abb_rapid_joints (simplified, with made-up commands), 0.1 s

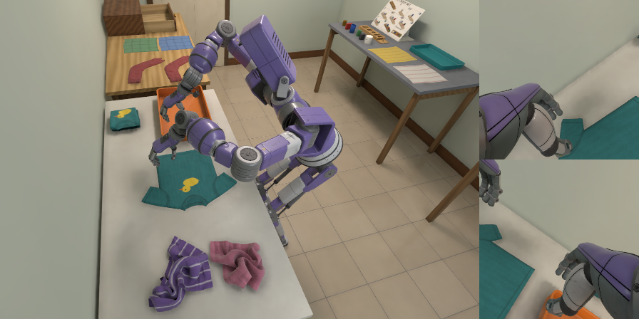R joints -10 137 42 115 79 -50 72, 552 -181 198, 0 0 -100, 100 0 0, 46, tips 15 16 124, 21 77 125, 4 77 125, -12 79 122. L joints 128 31 -88 94 62 -78 66, 621 68 185, 0 0 -100, -100 0 0, 46, tips 15 -16 124, 21 -77 125, 4 -77 125, -12 -78 122. Torso joints 342. Base. Camera 598 936 1034, -23 -66 -71, -96 28 5
T_ROB_R: MoveAbsJ [-9.9,136.7,41.6,114.7,79.0,-49.8,71.8], v10, fine, tool0;
T_ROB_R: g_MoveTo 45.9;
T_ROB_R: Set_thumb [15.2,16.4,124.2];
T_ROB_R: Set_index [21.0,77.2,125.4];
T_ROB_R: Set_middle [4.1,77.4,125.2];
T_ROB_R: Set_ring [-12.4,78.5,121.7];
T_ROB_L: MoveAbsJ [128.4,30.5,-88.4,93.6,62.4,-78.0,65.7], v10, fine, tool0;
T_ROB_L: g_MoveTo 46.0;
T_ROB_L: Set_thumb [14.9,-16.4,124.2];
T_ROB_L: Set_index [21.0,-77.3,125.3];
T_ROB_L: Set_middle [4.1,-77.4,125.1];
T_ROB_L: Set_ring [-12.4,-78.5,121.7];
Set_torso [342.1];
Set_base [0.0,0.0,0.0];

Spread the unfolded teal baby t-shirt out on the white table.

T_ROB_R: MoveAbsJ [-18.8,138.5,47.5,111.1,74.0,-51.4,74.7], v400, fine, tool0;
T_ROB_R: Set_thumb [15.4,16.3,124.1];
T_ROB_R: Set_index [21.0,77.2,125.1];
T_ROB_R: Set_middle [4.1,77.3,125.2];
T_ROB_R: Set_ring [-12.4,77.8,121.7];
T_ROB_L: MoveAbsJ [126.0,30.7,-89.5,89.8,60.6,-74.0,63.2], v200, fine, tool0;
T_ROB_L: Set_thumb [14.6,-16.3,124.1];
T_ROB_L: Set_index [20.9,-77.3,125.0];
T_ROB_L: Set_middle [4.1,-77.3,125.2];
T_ROB_L: Set_ring [-12.4,-78.3,121.7];
Set_base [-0.2,0.2,0.0];
